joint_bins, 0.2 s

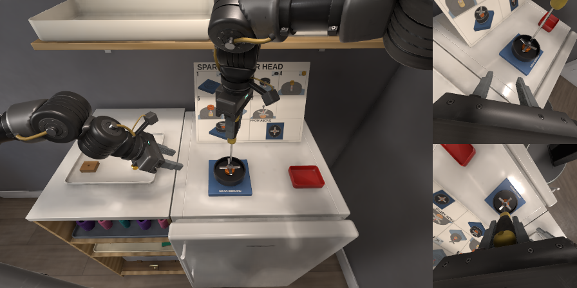R joints 120 -12 -112 74 -70 36 102, 523 55 232, 0 0 -100, -96 27 0, 33. L joints 73 62 -77 134 -53 -19 -78, 473 216 125, 43 -51 -74, -76 -65 0, 50. Torso joints 743. Base. Head 12 46. Camera 129 17 589, 67 14 -73, 21 -98 0

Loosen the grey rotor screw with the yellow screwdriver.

128 128 127 129 129 129 220 0 128 128 128 128 128 128 128 117 128 128 128 128 128 128
